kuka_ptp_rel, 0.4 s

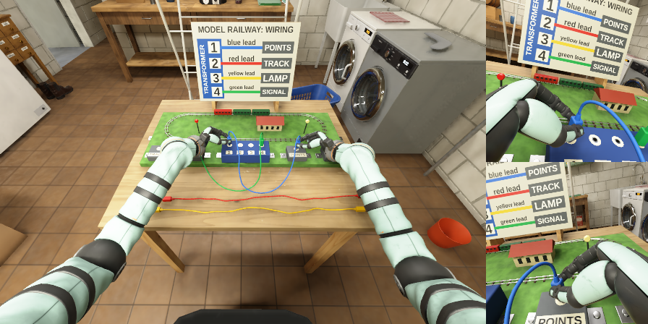R joints 35 26 -6 81 62 -48 55, 657 -200 74, 32 76 -57, 94 -34 7, 2, tips 15 28 105, 15 49 106, 6 38 53. L joints 42 17 -17 79 49 -44 68, 659 55 92, 25 -83 -50, -96 -26 -5, 2, tips 14 -28 104, 14 -49 105, 6 -38 53. Torso joints 228. Base. Head 0 40. Camera 152 0 549, 66 0 -75, 0 -100 0

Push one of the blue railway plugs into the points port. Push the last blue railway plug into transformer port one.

R: PTP_REL {A1 0.22, A2 -0.02, A3 -0.24, A4 -0.03, A5 -1.01, A6 -0.78, A7 0.76}
R: GRIP(0.3)
R: SET_thumb({thumb_x 1.2, thumb_y 7.1, thumb_z -3.5})
R: SET_index({index_x 1.4, index_y -6.9, index_z -4.7})
L: PTP_REL {A1 -0.08, A2 -0.09, A3 -0.13, A4 -0.28, A5 -0.21, A6 0.31, A7 -0.29}
L: GRIP(0.3)
L: SET_thumb({thumb_x 0.2, thumb_y -8.1, thumb_z -4.3})
L: SET_index({index_x 1.5, index_y 7.2, index_z -4.6})
